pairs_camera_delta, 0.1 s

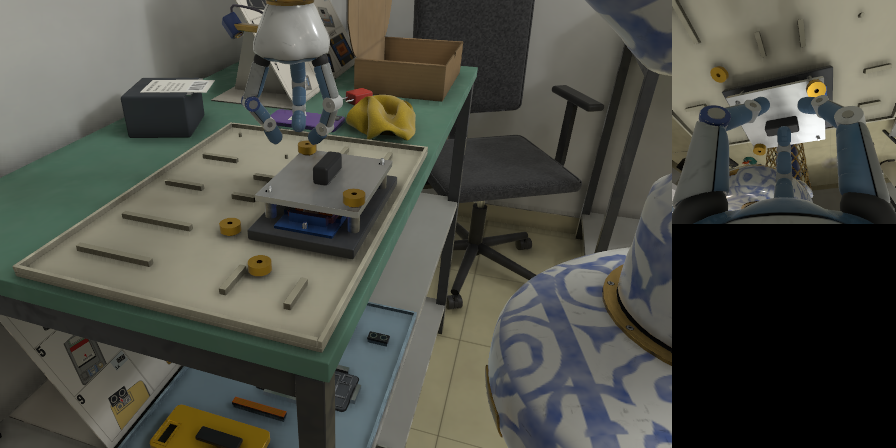R -50 -119 675, 1 86 51, 89 -24 40, 38, tips 0 -27 146, 23 13 146, -23 14 146. Base. Camera 1208, -1 -86 -51

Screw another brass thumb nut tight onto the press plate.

position x=-3 y=+9 z=-13 rotation rx=-0.4 ry=-23.9 rz=-14.6 grip=+1 thumb thumb_x=+0 thumb_y=+0 thumb_z=+0 index index_x=+0 index_y=+0 index_z=+0 middle middle_x=+0 middle_y=+1 middle_z=+0 | base forward=+0 left=+0 turn_left=+0.0
